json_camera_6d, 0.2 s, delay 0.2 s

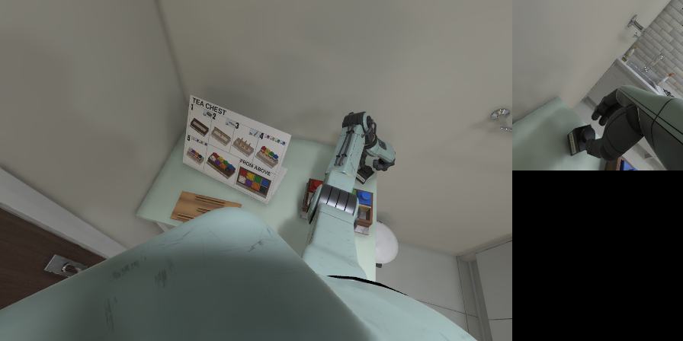R 447 -24 961, 4 55 83, 99 7 -9, 39, tips 19 27 149, 31 85 150, 8 85 150, -13 48 79. Base. Head 62 57. Camera 893, 0 -55 -84
{"arm": {"position": [0.447, -0.024, 0.961], "rotation": [0.108, -0.831, 0.546, 0.994, 0.070, -0.089], "gripper": 0.039, "thumb": [0.019, 0.027, 0.149], "index": [0.031, 0.085, 0.150], "middle": [0.008, 0.085, 0.150], "ring": [-0.013, 0.048, 0.079]}, "base": [0.000, 0.000, 0.000], "head": [1.077, 0.993]}

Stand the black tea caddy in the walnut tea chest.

{"arm": {"position": [0.447, -0.017, 0.970], "rotation": [0.116, -0.830, 0.546, 0.993, 0.077, -0.094], "gripper": 0.040, "thumb": [0.019, 0.026, 0.149], "index": [0.031, 0.085, 0.150], "middle": [0.008, 0.085, 0.150], "ring": [-0.013, 0.048, 0.079]}, "base": [0.000, 0.000, 0.000], "head": [1.075, 0.993]}
